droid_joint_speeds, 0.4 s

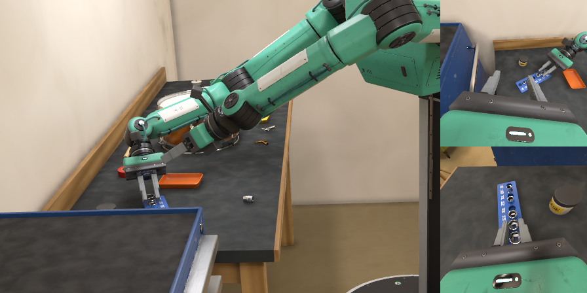R joints 51 26 -44 48 -83 66 -77, 779 -208 35, 22 74 -64, 96 -29 0, 22. L joints 104 19 -131 78 -122 0 49, 799 14 221, 57 -63 -52, -77 -63 -9, 60. Torso joints 681. Camera 1454 1495 776, -44 -84 -32, -87 49 -8

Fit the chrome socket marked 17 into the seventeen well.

[0.00, 0.00, 0.00, -0.01, 0.00, 0.00, -0.01, 0.84, 0.00, 0.00, 0.00, 0.00, 0.00, 0.00, 0.00, 0.45, 0.000]
